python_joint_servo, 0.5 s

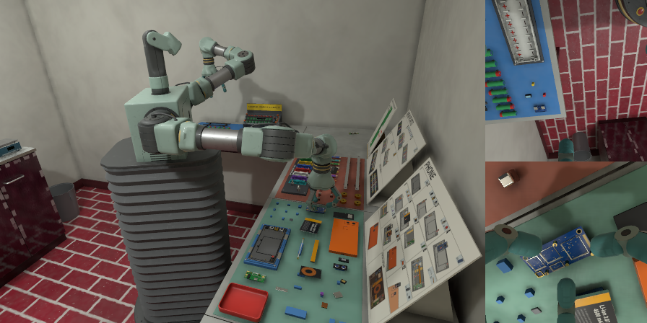R joints 91 25 -112 79 -108 81 -72, 569 -155 823, 0 0 -100, 20 -98 0, 46, tips 0 -31 133, 27 15 132, -27 16 132. L joints 110 24 62 107 21 128 87, 165 589 1122, 0 0 -100, 0 -100 0, 142, tips 0 82 147, 71 -41 147, -71 -41 147. Torso joints 343. Base. Camera 281 -1075 1450, 2 91 -42, 100 -4 -6
right.servo_j([1.582, 0.434, -1.954, 1.375, -1.892, 1.419, -1.250])
right.gripper.move(0.046)
right.move_thumb(0.000, -0.031, 0.133)
right.move_index(0.027, 0.015, 0.132)
right.move_middle(-0.027, 0.016, 0.132)
left.servo_j([1.918, 0.411, 1.091, 1.874, 0.365, 2.230, 1.511])
left.gripper.move(0.142)
left.move_thumb(0.000, 0.082, 0.147)
left.move_index(0.071, -0.041, 0.147)
left.move_middle(-0.071, -0.041, 0.147)
torso.move(0.343)
base.move(0.000, 0.000, 0.000)

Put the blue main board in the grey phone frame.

right.servo_j([1.554, 0.432, -1.957, 1.356, -1.900, 1.395, -1.251])
